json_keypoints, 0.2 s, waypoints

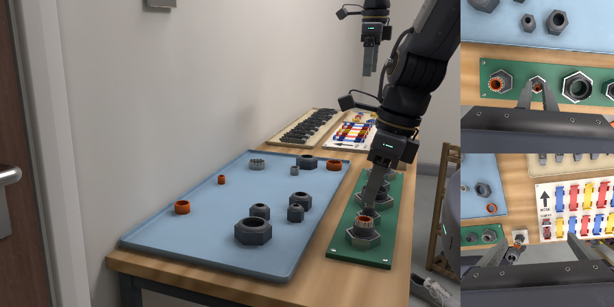R 372 -404 1056, 1 0 -100, 0 -100 0, 110. L 302 72 885, 23 1 -97, 0 -100 0, 18. Base. Camera 240 806 1164, 39 -88 -28, -91 -41 -1
{"right": {"points": [370.8, -403.6, 1175.7, 371.7, -338.7, 1055.6, 371.7, -468.7, 1055.7]}, "left": {"points": [274.8, 71.3, 1001.7, 302.2, 53.0, 884.8, 302.1, 91.1, 884.9]}, "base": [0.0, 0.0, 0.000]}

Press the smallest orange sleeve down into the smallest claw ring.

{"right": {"points": [370.8, -403.5, 1175.6, 371.8, -338.6, 1055.6, 371.8, -468.6, 1055.7]}, "left": {"points": [280.3, 71.5, 1006.5, 302.4, 52.9, 888.5, 302.3, 91.0, 888.6]}, "base": [0.1, -0.1, 0.000]}
